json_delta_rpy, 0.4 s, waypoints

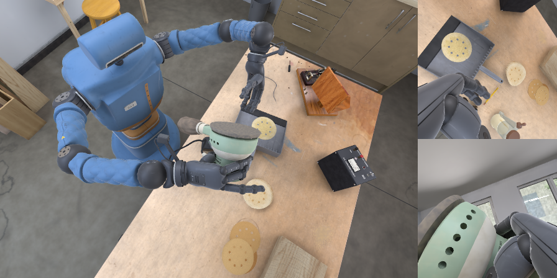R 762 -44 412, 27 92 -29, 82 -6 58, 69, tips 14 -18 120, 26 75 128, 6 60 124, -21 133 108. L 642 183 300, 23 -92 -30, -31 -37 88, 83, tips 17 3 124, 28 -96 125, 6 -96 125, -17 -96 121. Camera 795 -246 919, -22 34 -91, 73 68 7

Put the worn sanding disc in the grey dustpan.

{"right": {"position": {"x": 13.1, "y": 5.9, "z": 12.2}, "rotation": {"roll": 2.3, "pitch": 4.4, "yaw": -2.3}, "grip": 0.56, "thumb": {"thumb_x": 2.0, "thumb_y": 6.9, "thumb_z": 2.7}, "index": {"index_x": -1.0, "index_y": -6.4, "index_z": -0.5}, "middle": {"middle_x": 0.0, "middle_y": -10.7, "middle_z": -5.5}, "ring": {"ring_x": 0.4, "ring_y": 0.0, "ring_z": 0.0}}, "left": {"position": {"x": -27.1, "y": -80.4, "z": 60.2}, "rotation": {"roll": -7.5, "pitch": -7.9, "yaw": -6.0}, "thumb": {"thumb_x": 0.2, "thumb_y": -0.1, "thumb_z": 0.0}, "index": {"index_x": 0.5, "index_y": -0.2, "index_z": 0.0}, "middle": {"middle_x": 0.0, "middle_y": -0.5, "middle_z": -0.1}, "ring": {"ring_x": 0.2, "ring_y": 0.0, "ring_z": -0.3}}}
